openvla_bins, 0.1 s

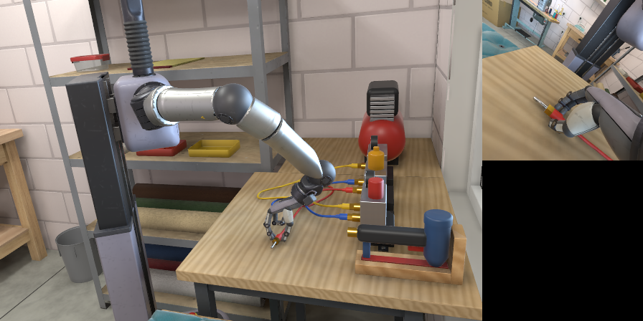R 98 199 1069, -6 99 11, -90 -10 42, 17, tips 13 25 105, 20 54 105, 5 54 105, -8 34 55. Base. Camera 558, -10 -94 -33

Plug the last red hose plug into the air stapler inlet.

128 128 128 128 128 128 0 128 129 128 128 126 128 128 128 128 128 128 128 128 128 128
